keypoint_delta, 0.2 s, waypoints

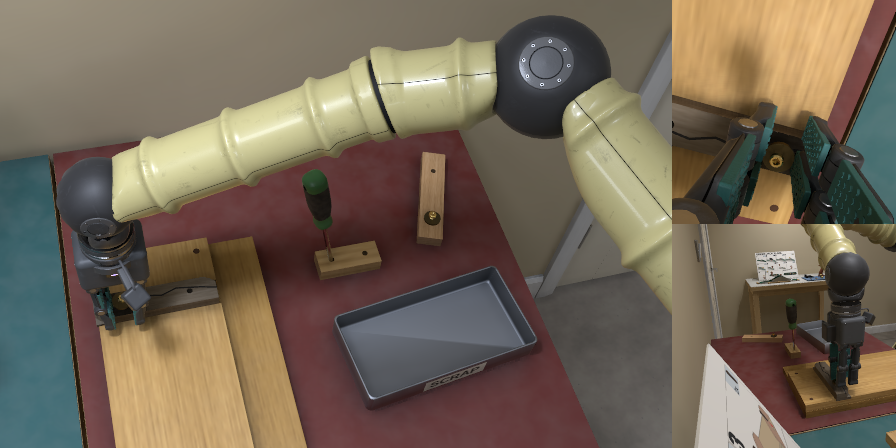R -193 1022 567, -1 100 0, -97 -1 -26, 24. Base. Camera 1099, 7 82 57, 100 -8 0

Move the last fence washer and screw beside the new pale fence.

R500498500492500499507501503 B500500500
